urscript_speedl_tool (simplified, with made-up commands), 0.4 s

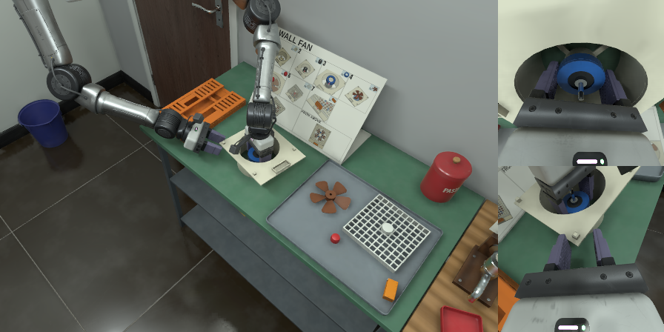R -96 884 812, 91 38 -17, -18 0 -98, 39. L 34 916 800, 0 100 0, -50 0 87, 68. Base. Camera 958, 0 77 63, 100 0 0

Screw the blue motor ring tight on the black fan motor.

right: speedl(in_tool([0.001, -0.002, 0.000, 0.00, 0.00, 0.00]), a=5)
right: rq_move(151)
left: speedl(in_tool([0.000, -0.003, -0.003, 0.00, 0.00, -0.76]), a=5)
left: rq_move(92)
set_base([0.000, 0.000, 0.000])
